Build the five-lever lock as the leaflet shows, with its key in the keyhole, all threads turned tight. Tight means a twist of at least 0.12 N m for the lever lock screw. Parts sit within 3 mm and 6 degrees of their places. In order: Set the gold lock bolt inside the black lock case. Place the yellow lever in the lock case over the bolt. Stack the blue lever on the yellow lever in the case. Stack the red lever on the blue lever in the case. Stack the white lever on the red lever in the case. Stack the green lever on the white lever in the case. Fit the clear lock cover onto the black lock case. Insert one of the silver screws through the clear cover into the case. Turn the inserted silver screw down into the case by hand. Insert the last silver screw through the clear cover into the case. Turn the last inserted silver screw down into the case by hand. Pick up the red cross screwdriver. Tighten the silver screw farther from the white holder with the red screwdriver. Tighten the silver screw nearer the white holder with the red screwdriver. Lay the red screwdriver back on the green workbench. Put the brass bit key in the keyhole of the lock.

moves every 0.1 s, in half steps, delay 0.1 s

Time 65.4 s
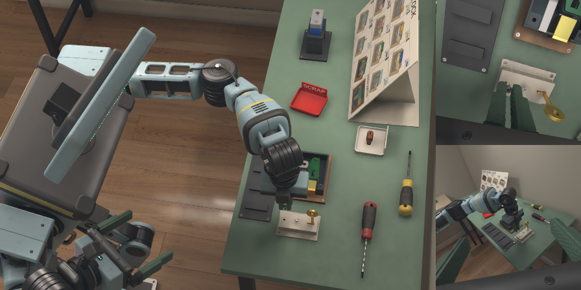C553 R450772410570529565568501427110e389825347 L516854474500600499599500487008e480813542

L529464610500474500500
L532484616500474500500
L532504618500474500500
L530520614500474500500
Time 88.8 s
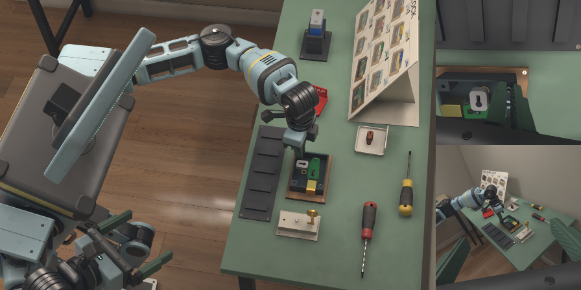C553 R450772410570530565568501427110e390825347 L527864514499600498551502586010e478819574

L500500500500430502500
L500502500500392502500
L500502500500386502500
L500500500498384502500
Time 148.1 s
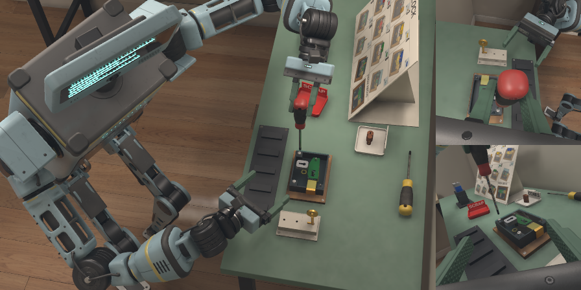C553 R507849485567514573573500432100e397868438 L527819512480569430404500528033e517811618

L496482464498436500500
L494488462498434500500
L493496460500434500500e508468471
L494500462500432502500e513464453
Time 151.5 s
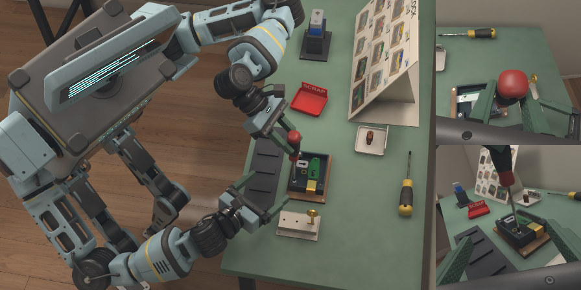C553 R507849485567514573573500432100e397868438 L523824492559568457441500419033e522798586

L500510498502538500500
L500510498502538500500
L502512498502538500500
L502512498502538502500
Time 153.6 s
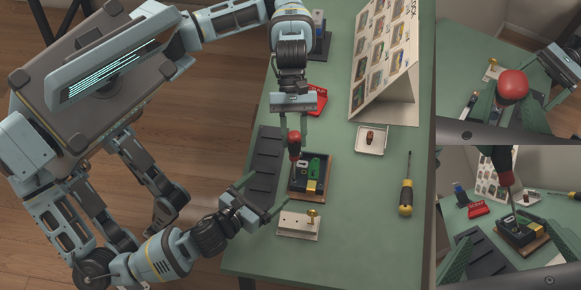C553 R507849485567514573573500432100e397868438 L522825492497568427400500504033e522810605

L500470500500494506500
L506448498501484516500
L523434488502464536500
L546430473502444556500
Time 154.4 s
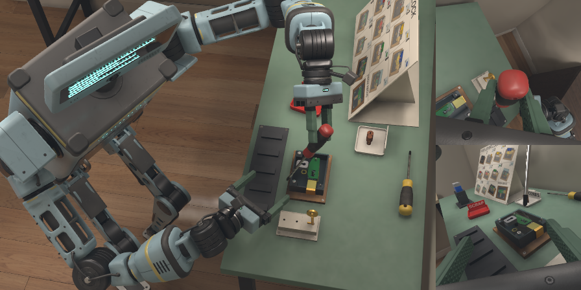C553 R507849485567514573573500432100e397868438 L541811481499571429435446447033e523802589

L576568461504432566500
L566578466506434566500
L558588470506434566500
L550594473506434566500
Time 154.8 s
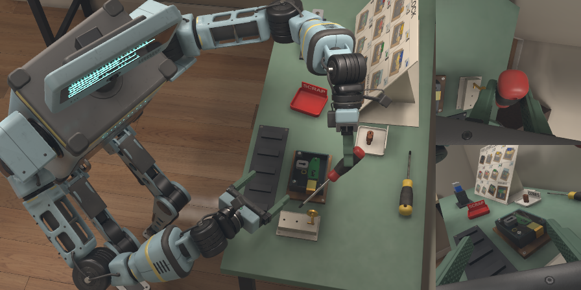C553 R507849485567514573573500432100e397868438 L555826473498573432500432426033e524806578

L543598477508434564500
L537598482508434564500
L529600486508434564500
L525602488508434566500
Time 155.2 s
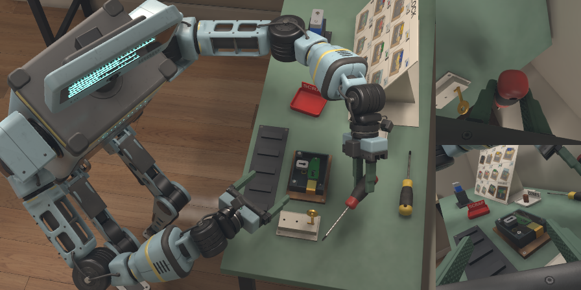C553 R507849485567514573573500432100e397868438 L562845469495576435556448435033e524812571

L521600489510436563500
L515594491510440559500
L510568495507456542500
L506540500504474524500
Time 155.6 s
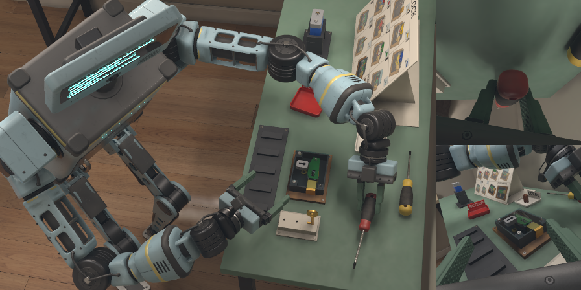C553 R507849485567514573573500432100e397868438 L566866467490578438594487468033e522821561

L502514500501490510500
L500504500500498504500
hold
hold
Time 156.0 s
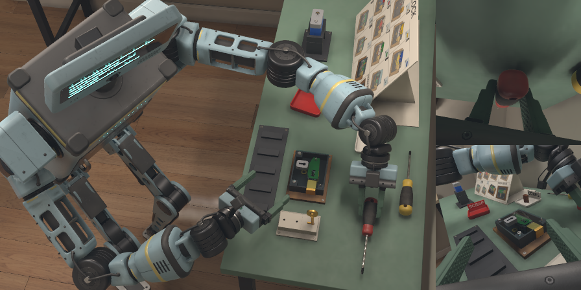C553 R507849485567514573573500432100e397868438 L567869467489577438597495475033e521823558

hold
L500502500
L500504500
L498508500
L498510500498498500500
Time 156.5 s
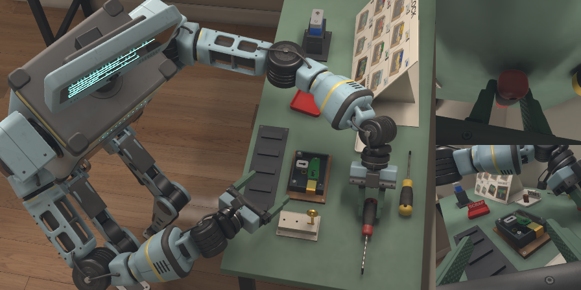C553 R507849485567514573573500432100e397868438 L567870467489577438597494475033e521824558

L500510500
L502510500
L500510500
L500510500
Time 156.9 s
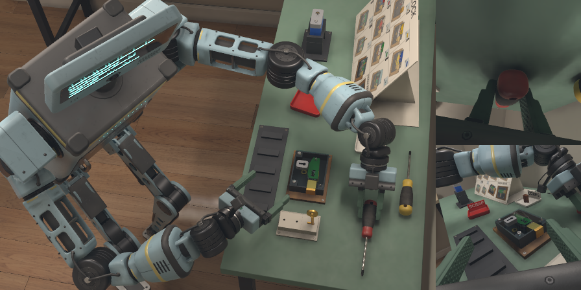C553 R507849485567514573573500432100e397868438 L566873467489577437597494476033e521825559

L500510500
L500500500
hold
hold
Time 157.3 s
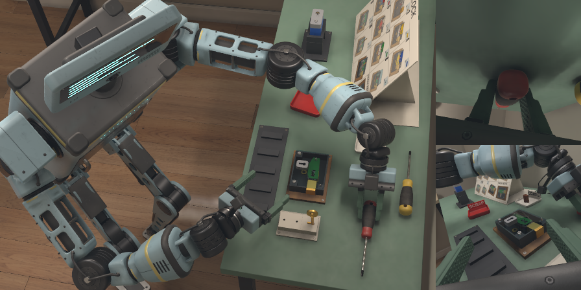C553 R507849485567514573573500432100e397868438 L567873467489577437597494476033e521825559

hold
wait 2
L500500500500500500515
hold
hold
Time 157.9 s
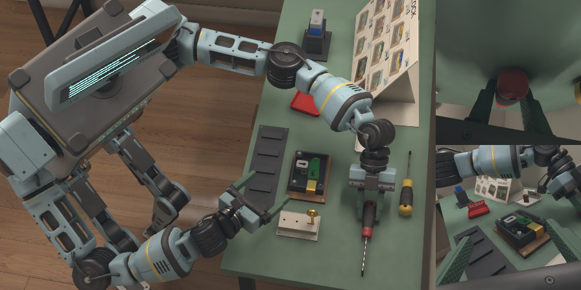C553 R507849485567514573573500432100e397868438 L567873467489577437597494476041e521825559

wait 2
L500498500
L500492500
L500476500
L500456502
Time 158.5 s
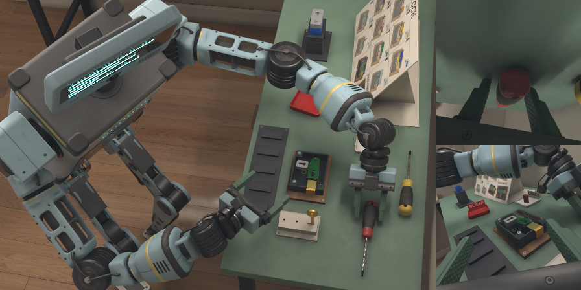C553 R507849485567514573573500432100e397868438 L567872467489577437597494476048e521825559

L494440504504516494500
L486432505511536485500
L470432506517550479500
L456436509518560475476
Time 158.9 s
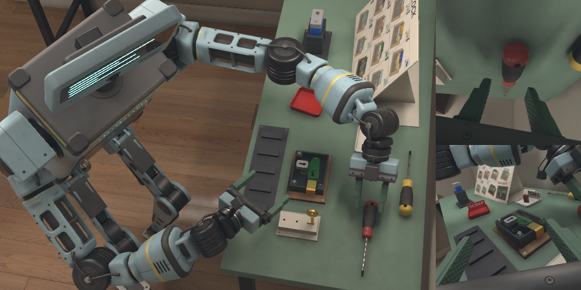C553 R507849485567514573573500432100e397868438 L565860468486580441593490464048e520818556

L443444512520564473500
L435450512522566472500
L426460509522566472500
L424470505520566473500
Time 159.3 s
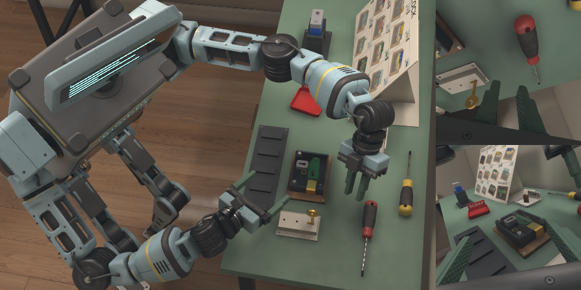C553 R507849485567514573573500432100e397868438 L554848470480590462564483425024e518808551

L424480499520564473500
L425488491520564473500
L434508476520564473500
L452530465520562473500
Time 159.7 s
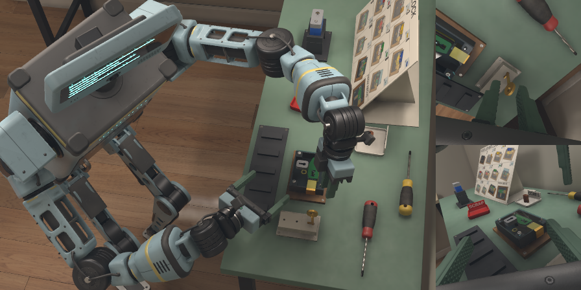C553 R507849485567514573573500432100e397868438 L538843470487598485517487402024e515802549

L474534470517550479500
L491528481511532487500
L500516494504514494500
L502508498
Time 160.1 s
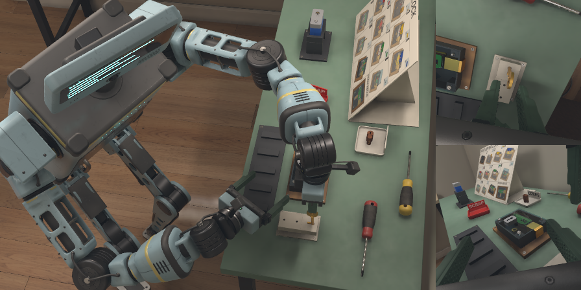C553 R507849485567514573573500432100e397868438 L531849464500600500478500402024e509802538

L502502500500500500500
hold
hold
L498506498502500498500
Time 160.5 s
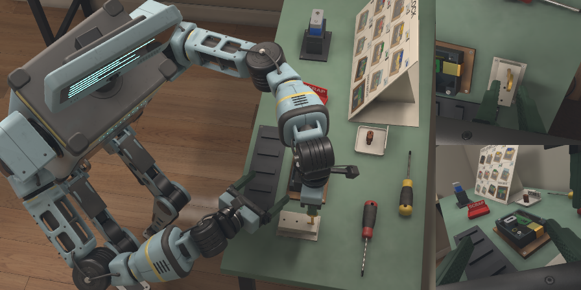C553 R507849485567514573573500432100e397868438 L531850464500600500477500403024e509802538

L496514496504500496500
L496524496
L498530498
L502532500
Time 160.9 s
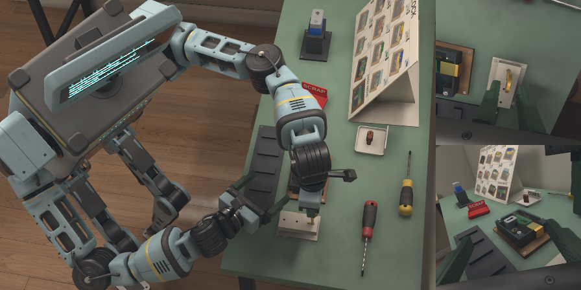C553 R507849485567514573573500432100e397868438 L530853463502600501477502403024e509804537

L502530500
L500522500
L500512500
hold
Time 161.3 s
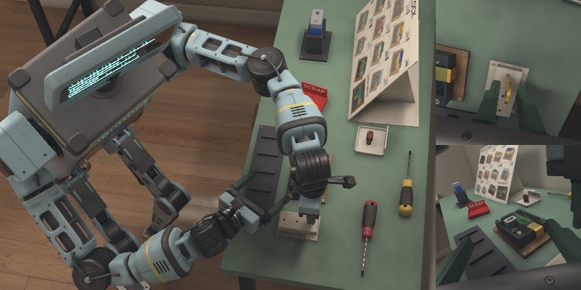C553 R507849485567514573573500432100e397868438 L531859463502600501477502403024e510807538

hold
L500500500500500500476
hold
hold
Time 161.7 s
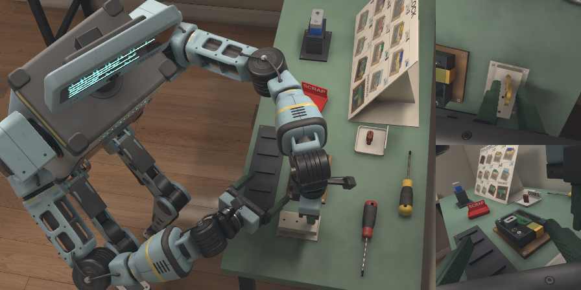C553 R507849485567514573573500432100e397868438 L531859463502600501477502403016e510807538

hold
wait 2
L500496500
L500488500
L498468500
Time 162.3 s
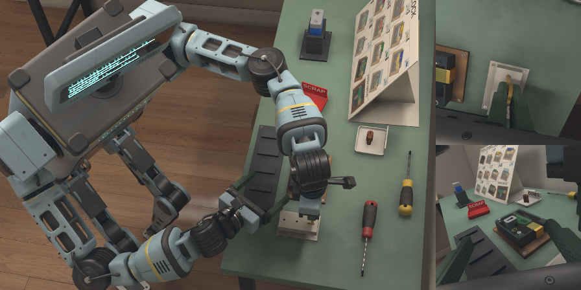C553 R507849485567514573573500432100e397868438 L531859463502600501477502403006e510807538

L499446508
L498428534
L496424566498500502500
L496440594e541460604
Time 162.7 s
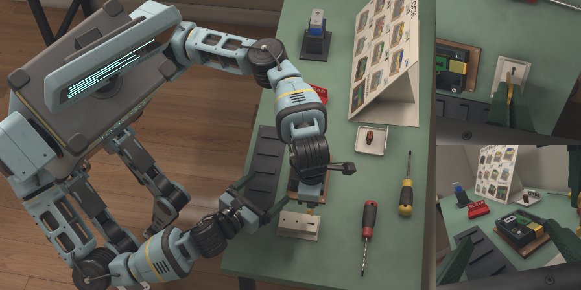C553 R507849484567514573573500432100e397868438 L530844470502600501477501403006e513799545

L495466611
L496488619
L496502615500500504500
L496516598
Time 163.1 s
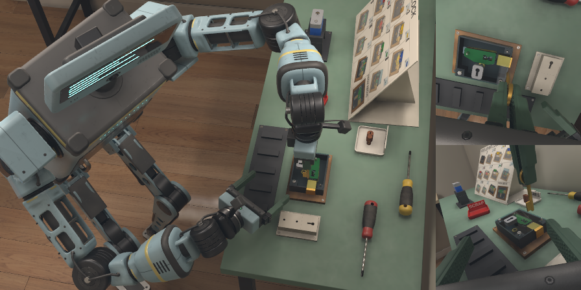C553 R507849485567514573573500432100e397868438 L530840492501600500477500403006e519796564

L497524574
L497524540
L499516512
hold
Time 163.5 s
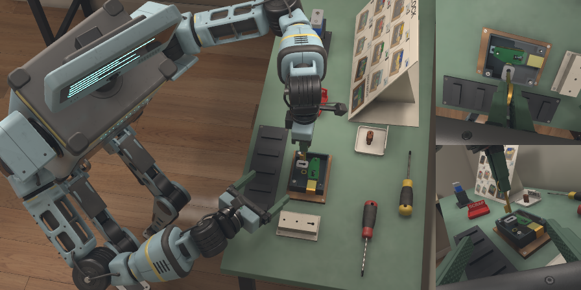C553 R507849485567514573573500432100e397868438 L529844505500600500477500403006e522799581

hold
hold
L500500500
L500504500
L500506498500500502500
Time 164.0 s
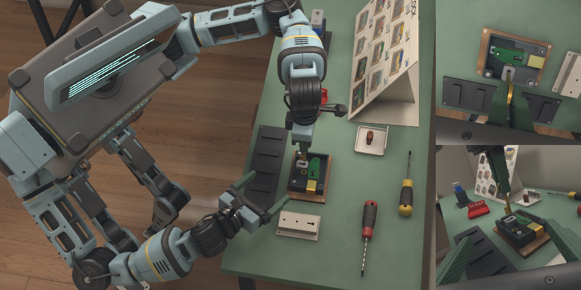C553 R507849485567514573573500432100e397868438 L529845505500600500477500403006e523799581

L500508498
L500510500
L500512500
L500512500
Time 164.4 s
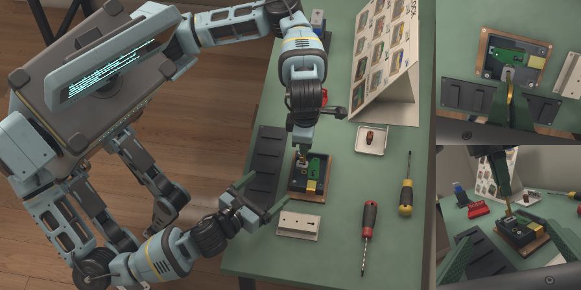C553 R507849485567514573573500432100e397868438 L529847504499600500477500403006e523800581

L500512500
L500512500
L500510500
L500510500
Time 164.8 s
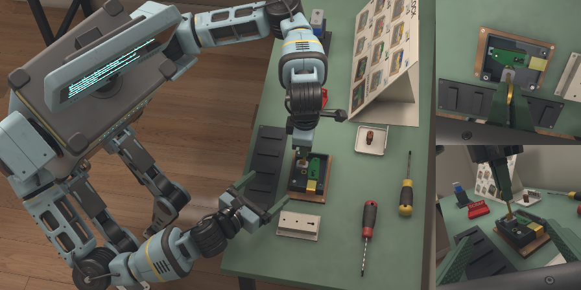C553 R507849485567514573573500432100e397868438 L529849504499600500477500403006e523802581

L500512500
L500512500
L500512500
L500512500
